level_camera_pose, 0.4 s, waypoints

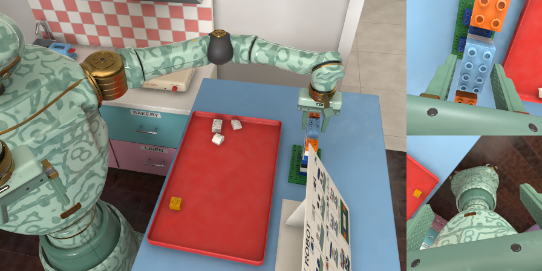R -304 490 297, 0 100 0, -75 0 -67, 110. L 277 779 753, 1 100 0, -97 1 25, 44. Base. Camera 964, -4 73 69, 100 6 0
R424623324500600500425500433110 L569695438501600500403501525044 B500500500

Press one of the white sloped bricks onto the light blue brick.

L564685441501600500403501525044
